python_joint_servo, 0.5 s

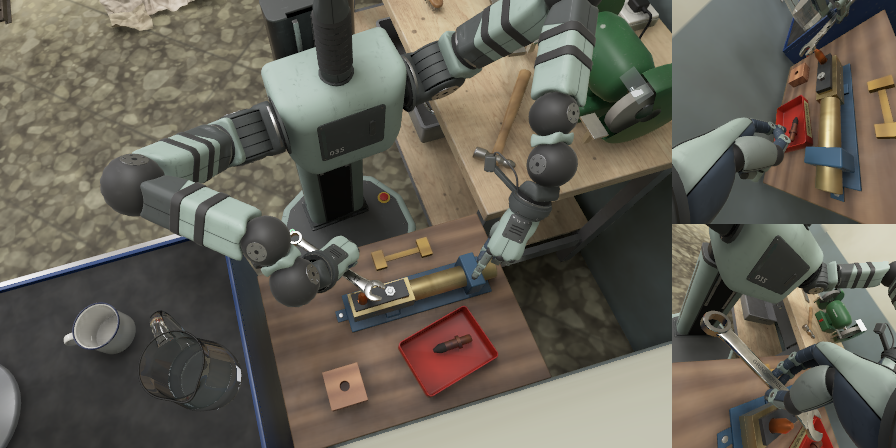R joints 143 39 55 103 45 -69 -125, 388 -131 138, 1 1 -100, -52 85 0, 13, tips 12 25 105, 20 51 106, 6 52 105, -8 36 47. L joints 160 34 32 112 22 -30 -52, 471 135 139, -1 0 -100, -66 75 1, 0, tips 28 -66 79, 24 -90 104, 5 -34 54, -8 -32 49. Torso joints 638. Base. Camera 664 -186 937, -40 9 -91, 35 93 -6
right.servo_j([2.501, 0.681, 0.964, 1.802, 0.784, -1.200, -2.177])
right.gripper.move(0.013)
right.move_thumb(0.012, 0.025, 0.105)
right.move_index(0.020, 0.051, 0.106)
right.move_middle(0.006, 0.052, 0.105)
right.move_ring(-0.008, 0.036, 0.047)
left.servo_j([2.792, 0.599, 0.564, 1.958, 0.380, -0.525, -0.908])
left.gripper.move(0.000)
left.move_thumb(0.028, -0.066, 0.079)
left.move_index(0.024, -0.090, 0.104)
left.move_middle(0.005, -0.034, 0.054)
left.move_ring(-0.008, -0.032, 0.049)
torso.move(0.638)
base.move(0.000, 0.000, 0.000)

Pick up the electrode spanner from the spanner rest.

right.servo_j([2.515, 0.526, 0.763, 1.747, 0.716, -1.346, -2.535])
right.gripper.move(0.000)
right.move_thumb(0.013, 0.035, 0.102)
right.move_index(0.019, 0.047, 0.104)
right.move_middle(0.005, 0.048, 0.104)
left.move_thumb(0.027, -0.066, 0.080)
left.move_index(0.024, -0.094, 0.102)
